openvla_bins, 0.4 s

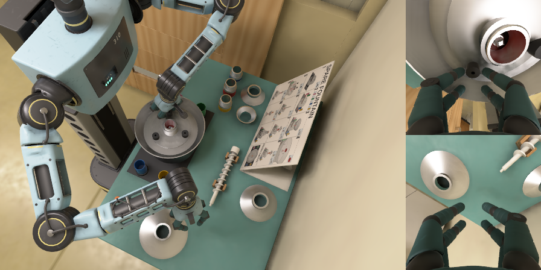R -38 258 950, 7 60 79, 94 -30 14, 29, tips 18 -22 131, 19 23 131, -19 22 131, -19 -22 131. L -135 -98 1139, -18 23 96, -73 61 -29, 28, tips 18 22 131, 19 -22 131, -19 -23 131, -19 23 131. Base. Camera 1143, 1 -41 -91

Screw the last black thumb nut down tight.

128 128 128 128 128 128 65 128 128 128 128 128 128 128 128 128 128 128 128 128 128 128 128 128 128 45 128 124 128 128 131 128 128 132 128 128 124 128 128 128 128
